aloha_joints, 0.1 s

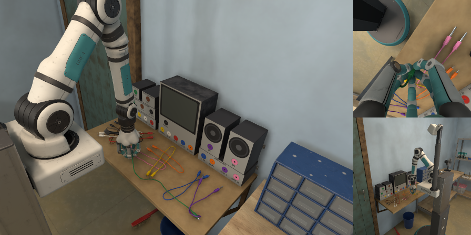R joints -11 35 139 -2 6 30, 373 58 96, 0 0 -100, 95 -31 0, 7, tips 0 -12 146, 17 -5 145, 6 9 145, -7 9 145, -12 -2 145. Torso joints 894. Base. Camera -96 -623 853, 63 55 -55, 69 -72 7
[-0.185, 0.618, 2.420, -0.030, 0.105, 0.530, 0.04, 0.000, -0.012, 0.146, 0.017, -0.005, 0.145, 0.006, 0.009, 0.145, -0.007, 0.009, 0.145, -0.012, -0.002, 0.145, 0.894, 0.000, 0.000, 0.000]

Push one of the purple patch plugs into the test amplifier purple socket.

[-0.280, 0.716, 2.369, 0.001, 0.054, 0.595, 0.06, -0.001, 0.009, 0.132, -0.006, 0.002, 0.128, -0.010, -0.013, 0.125, 0.008, -0.011, 0.126, 0.014, 0.004, 0.126, 0.894, 0.000, 0.000, 0.000]
